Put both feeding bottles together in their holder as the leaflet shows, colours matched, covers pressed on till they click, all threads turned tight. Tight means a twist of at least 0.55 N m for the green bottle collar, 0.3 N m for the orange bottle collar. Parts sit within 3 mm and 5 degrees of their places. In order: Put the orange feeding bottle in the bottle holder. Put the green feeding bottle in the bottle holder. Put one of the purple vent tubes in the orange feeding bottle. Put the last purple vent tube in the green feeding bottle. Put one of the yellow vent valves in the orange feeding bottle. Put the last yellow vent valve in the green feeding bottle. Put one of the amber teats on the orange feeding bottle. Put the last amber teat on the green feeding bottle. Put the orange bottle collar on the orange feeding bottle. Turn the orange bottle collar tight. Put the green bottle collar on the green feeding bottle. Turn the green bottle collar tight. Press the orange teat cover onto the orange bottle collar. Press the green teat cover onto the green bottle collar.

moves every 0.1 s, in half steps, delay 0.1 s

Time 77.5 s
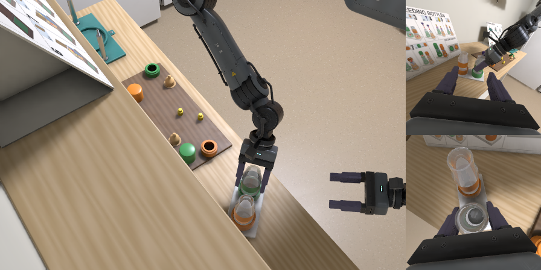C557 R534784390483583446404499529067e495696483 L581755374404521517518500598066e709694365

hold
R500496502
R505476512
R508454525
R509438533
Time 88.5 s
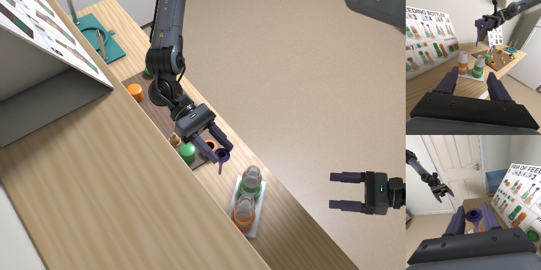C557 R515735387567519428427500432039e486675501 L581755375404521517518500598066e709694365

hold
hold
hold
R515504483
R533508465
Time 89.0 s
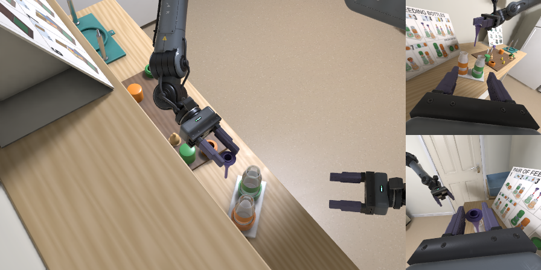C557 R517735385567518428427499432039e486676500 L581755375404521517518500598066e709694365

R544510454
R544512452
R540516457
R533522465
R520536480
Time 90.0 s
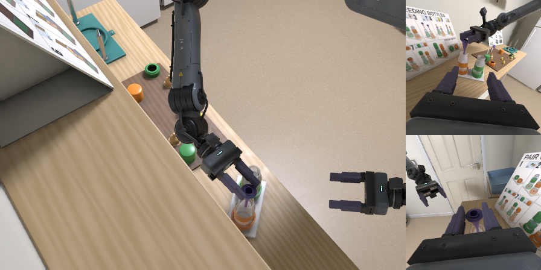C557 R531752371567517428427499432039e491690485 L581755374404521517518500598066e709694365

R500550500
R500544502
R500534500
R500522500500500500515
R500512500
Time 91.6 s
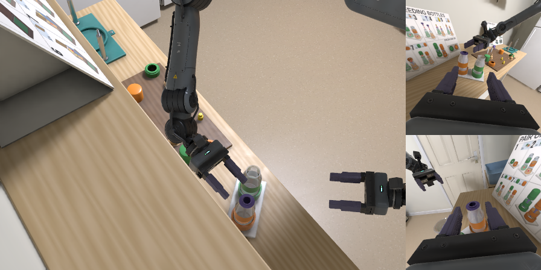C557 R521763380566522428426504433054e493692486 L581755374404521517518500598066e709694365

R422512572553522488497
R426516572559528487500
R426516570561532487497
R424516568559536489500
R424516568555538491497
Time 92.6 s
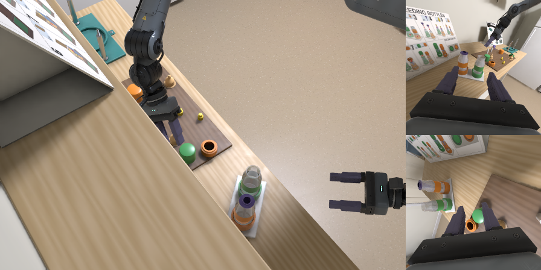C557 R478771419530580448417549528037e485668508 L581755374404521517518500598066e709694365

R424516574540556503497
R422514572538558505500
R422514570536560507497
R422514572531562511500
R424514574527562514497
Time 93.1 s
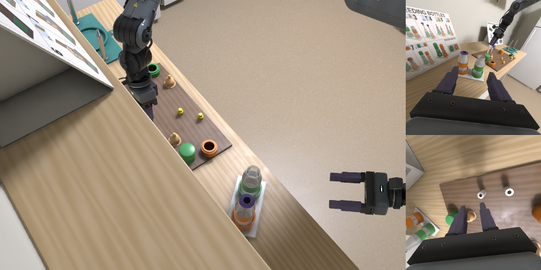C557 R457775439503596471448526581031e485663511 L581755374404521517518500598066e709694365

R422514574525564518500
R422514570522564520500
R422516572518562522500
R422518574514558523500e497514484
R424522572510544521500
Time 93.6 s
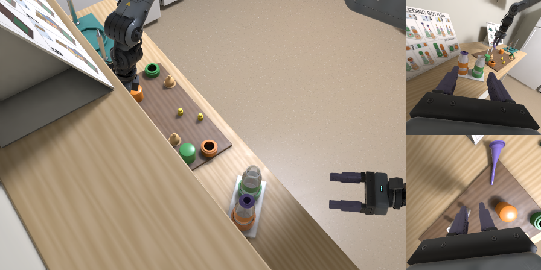C557 R435779460476597498502503600028e485665510 L581755374404521517518500598066e709694365

R424522564507530517497
R444524549503516508497
R463522529502504504497
R483516513500500502497
R496506504500500500497
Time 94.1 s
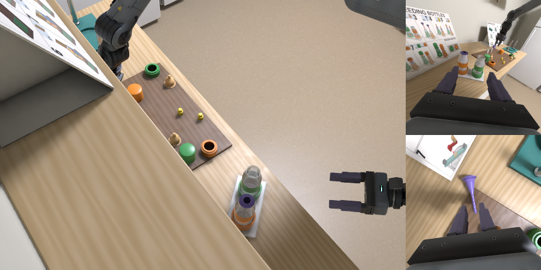C557 R420785473467594508522500598025e485670506 L581755374404521517518500598066e709694365

hold
hold
hold
hold
R494516501
R488532501
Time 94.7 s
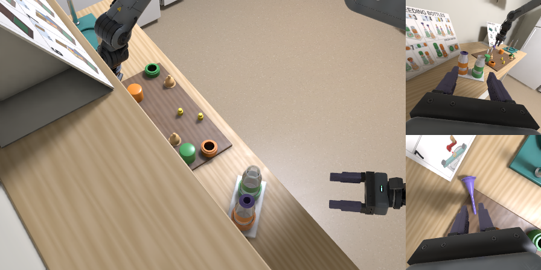C557 R419786474467594507522500598025e485671506 L581755374404521517518500598066e709694365

R488538501500498500500
R488536503
R490530503
R492520501
R496510500
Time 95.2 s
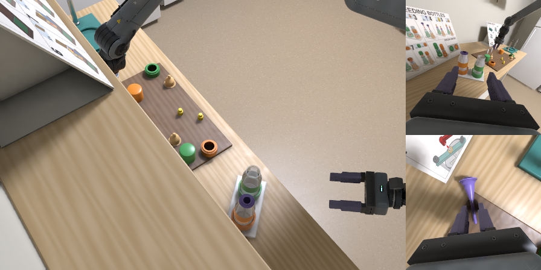C557 R416795474467594507521500598025e487679499 L581755374404521517518500598066e709694365

hold
hold
R498500502500500500497
hold
hold
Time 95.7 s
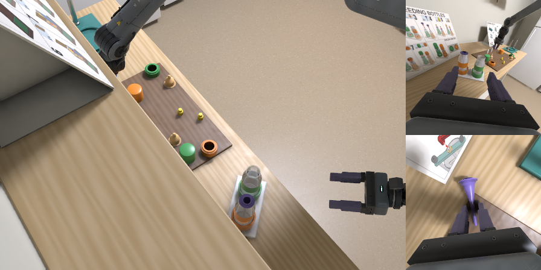C557 R416796474467594507521500598025e487680497 L581755374404521517518500598066e709694365

hold
R500500500500500500497
hold
R500500500500500500497
hold
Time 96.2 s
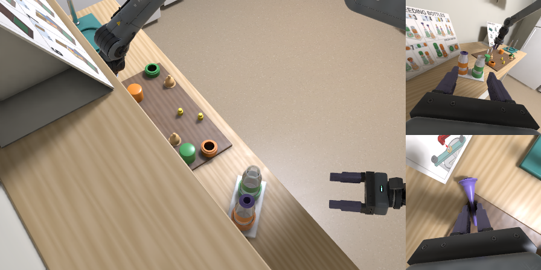C557 R416796474467594507521500598016e487680497 L581755374404521517518500598066e709694365

R500500500500500500497
hold
R500500500500500500497
hold
R500500500500500500497
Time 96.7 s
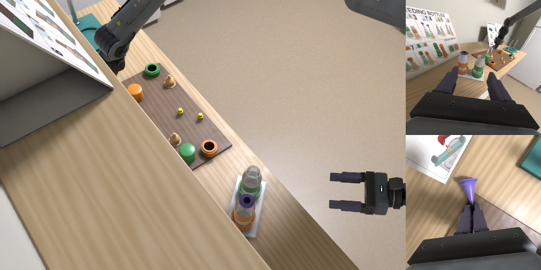C557 R416796474467594507521500598010e487680497 L581755374404521517518500598066e709694365

hold
hold
hold
R502480498
R508462495
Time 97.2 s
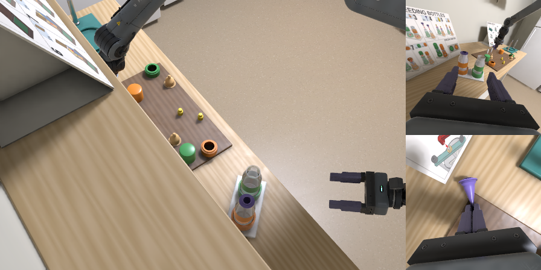C557 R416796474467594507521500598007e487680497 L581755374404521517518500598066e709694365

R527460488
R550468478
R573482468500500500500
R585496463
R585512463
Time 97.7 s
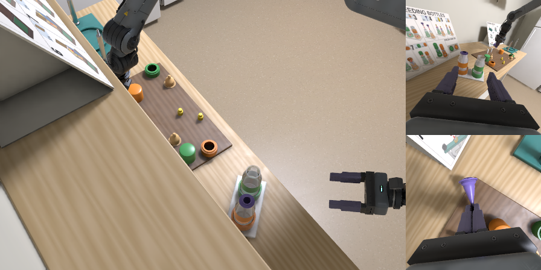C557 R429787468466594507521500598007e486671507 L581755375404521517518500598066e709694365

R575524466
R550532476
R525532488
R508524497
R502518500500500500519
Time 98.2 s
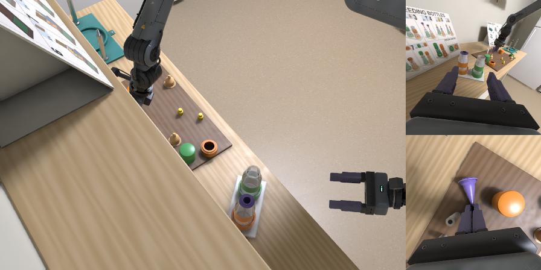C557 R443794462466594507521500598007e487674507 L581755374404521517518500598066e709694365

hold
R500504498
hold
hold
R500502500
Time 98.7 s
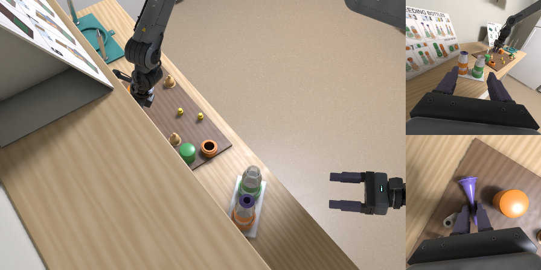C557 R443796462466594507521500598026e487676506 L581755374404521517518500598066e709694365

hold
hold
R504480500498500498500
R506458501496500496500
R492450505493498491500
R475456510487498483534
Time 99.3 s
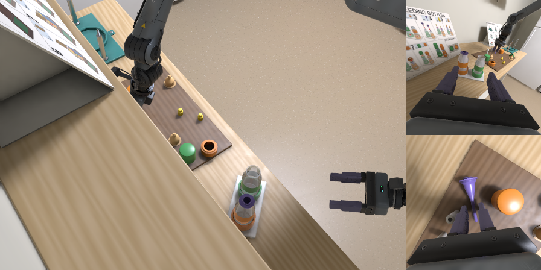C557 R444791462468595506521501598026e486672508 L581755374404521517518500598066e709694365

R456462516482498476500
R442466519478496474500
R440478521478496476500
R447492516482498480500
R465510507489498487500
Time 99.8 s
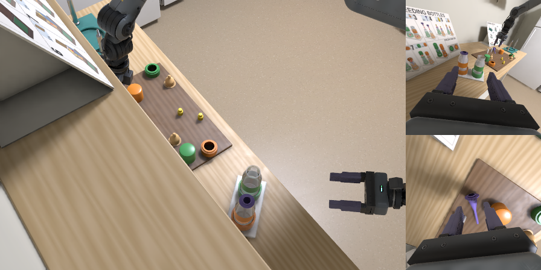C557 R432782466487599489520513597055e485666511 L581755375404521517518500598066e709694365

R480518502495498494500
R492514501
hold
hold
hold
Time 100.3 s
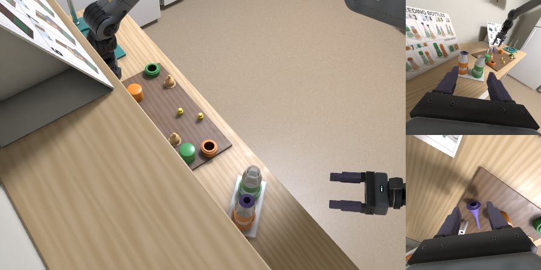C557 R426784467494598483520517596060e485671505 L581755374404521517518500598066e709694365

R500510498501500508500
R498518496503500514500
R499530494503500512500
R497536494503500510500
R497534494
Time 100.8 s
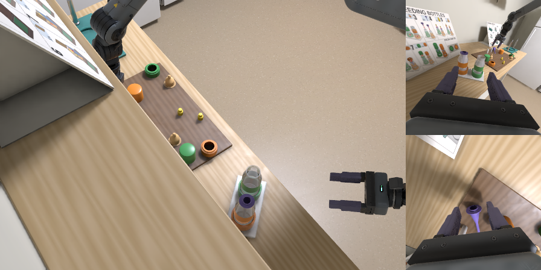C557 R426789467486598485518517597060e486672506 L581755375404521517518500598066e709694365

R496526496
R496512498
hold
hold
R500500500500500500497
R500502500
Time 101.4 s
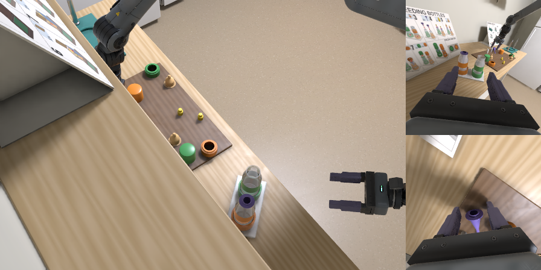C557 R425793466484598486518517597060e487677503 L581755375404521517518500598066e709694365

hold
hold
R498500500500500500497
hold
R500500500500500500497
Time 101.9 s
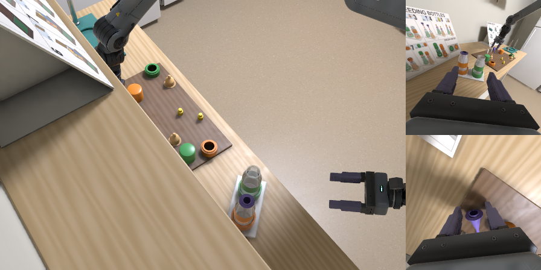C557 R425794466484598486518517597054e487677502 L581755374404521517518500598066e709694365

hold
R500500500500500500497
hold
R500500500500500500497
hold
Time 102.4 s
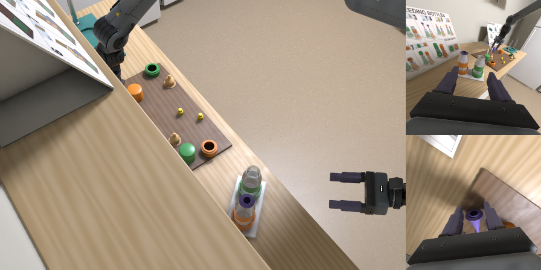C557 R425794466484598486518517597048e487677502 L581755374404521517518500598066e709694365

R500500500500500500497
hold
R500500500500500500497
hold
R500500500500500500497
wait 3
R506482499
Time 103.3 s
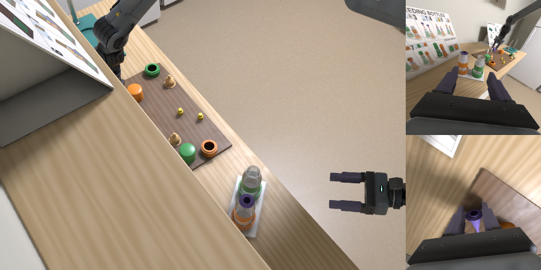C557 R425794466484598486518517597039e487677502 L581755374404521517518500598066e709694365

R514464495
R533454489496496502500
R558452477492488503500
R577452470486476505500
R583452465477466508500
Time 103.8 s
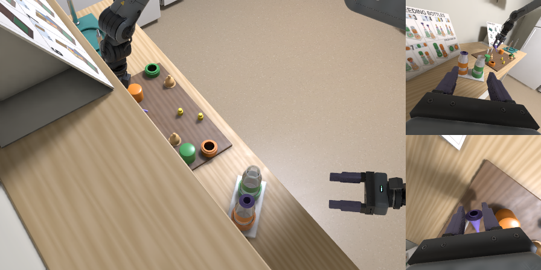C557 R433784463483597482514520597039e486667512 L581755375404521517518500598066e709694365

R587454463473458512500
R592454460469454515500
R592454460468454517500
R590456461468456521500
R588456459466456525500
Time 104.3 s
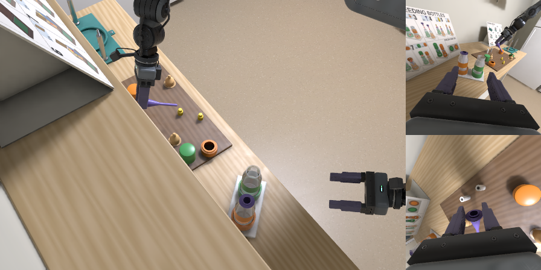C557 R457771453484587453473542587039e488648523 L581755374404521517518500598066e709694365

R590456459468458527500
R590456459467462531500
R590456459465464533500
R592458462465464535500
R590458461467466539500
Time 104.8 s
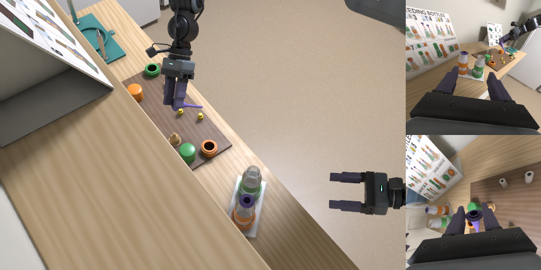C557 R482759442487564425433550555039e489645525 L581755374404521517518500598066e709694365

R590458459466472541500
R592458460464474541500
R592458460464476543500
R590458461464480543500e511574493
R590458459466484543500e513578487
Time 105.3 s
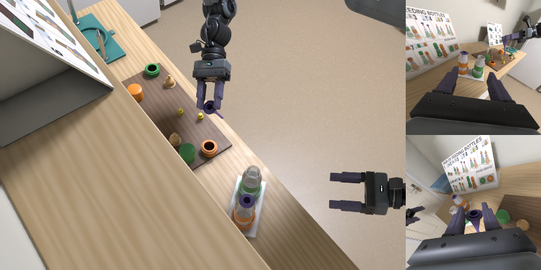C557 R507747431491533406407531520039e490659525 L581755374404521517518500598066e709694365

R590458457466486541500e517580483
R588464455473490532500
R582468455482494523500
R559478461491498511500
R535490469
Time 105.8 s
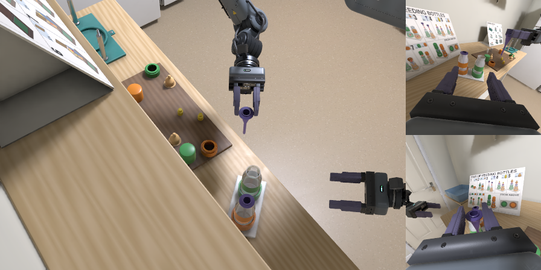C557 R531736419495505400400501505039e495679521 L581755374404521517518500598066e709694365

R516496481
R504498494500498500500
R500500500
hold
R500500496
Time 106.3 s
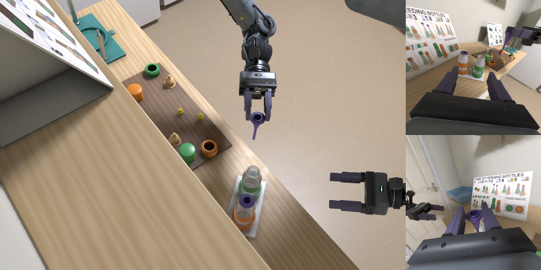C557 R536735415496504400400500504039e496683519 L581755375404521517518500598066e709694365

R498504476
R498506452
R498508434
R498510432
R495512435
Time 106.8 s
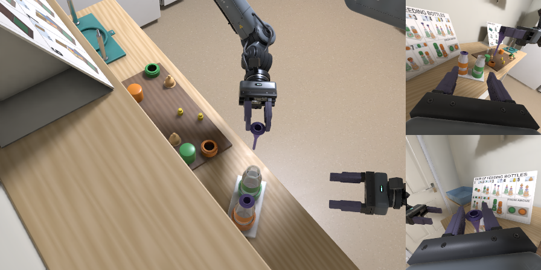C557 R536736405496504400400500504039e497687515 L581755374404521517518500598066e709694365

R497518444500500500500
R499530462
R500544480
R499552494
R500554498e515528483
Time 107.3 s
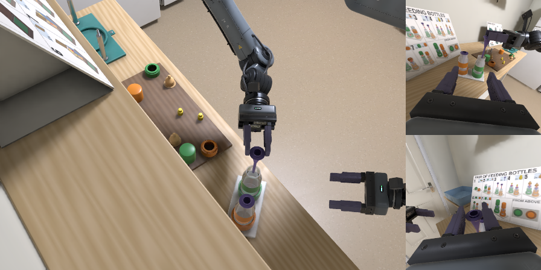C557 R535743393496504400400500504039e500696508 L581755374404521517518500598066e709694365

R500556500
R500556500
R500552502
R502548502
R500538500
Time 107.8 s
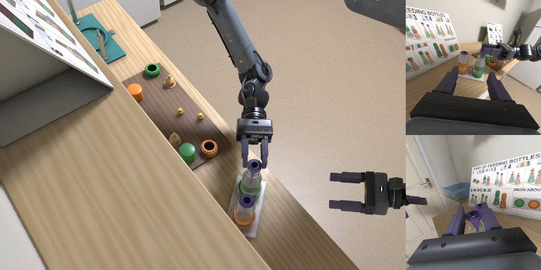C557 R535758392496503400400500504039e505704504 L581755374404521517518500598066e709694365

R500524500500500500515
R500512500
hold
hold
hold
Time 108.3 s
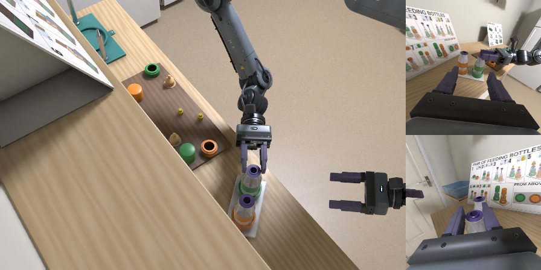C557 R535764392496503400400500504048e508707503 L581755374404521517518500598066e709694365

hold
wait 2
R496496522
R490494547504502498497
R476502568513510491500
R461508577524518482500
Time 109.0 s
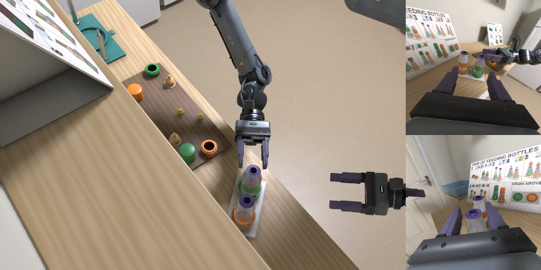C557 R534763397496505400400501505054e507704506 L581755374404521517518500598066e709694365

R453512576530524476500
R452514570534528475497
R452516568534532475500
R450516568534534475497
R450518568534536477500
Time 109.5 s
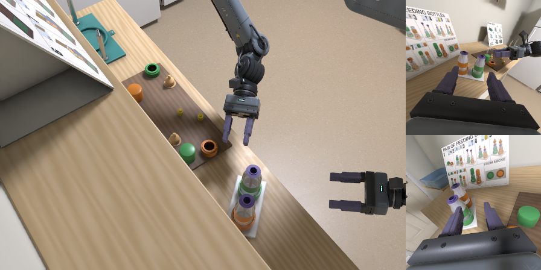C557 R522767418477535409406517530048e500691518 L581755374404521517518500598066e709694365

R450518568532538477497e479454510
R452518568530540478500
R448516568530540480497
R450518570530542482500
R450518570529544484497
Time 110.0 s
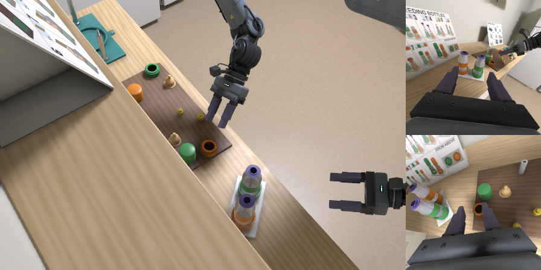C557 R508772437460566437428520567039e495678522 L581755374404521517518500598066e709694365

R452520568529544486500
R448520568529544488500
R444524570525542490500
R442524567523536494500
R454526550514524497500
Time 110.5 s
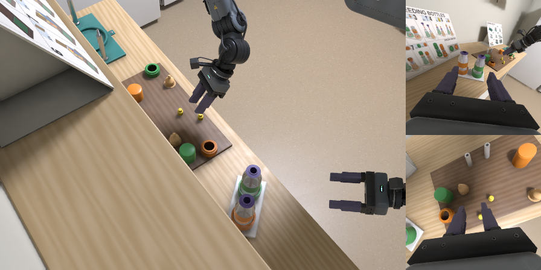C557 R494777456450583475464506593036e491666522 L581755374404521517518500598066e709694365

R468524527506510499500
R485516513
hold
hold
hold
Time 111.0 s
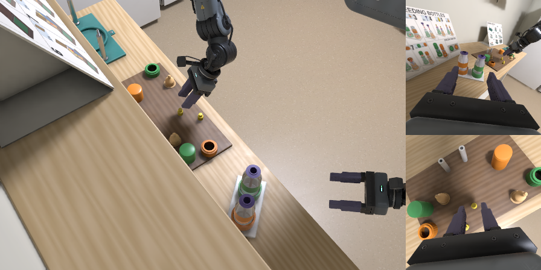C557 R486782464449585486474500597036e490664522 L581755374404521517518500598066e709694365

R492516497
R482530495
R481534492
R480532494
R484528497
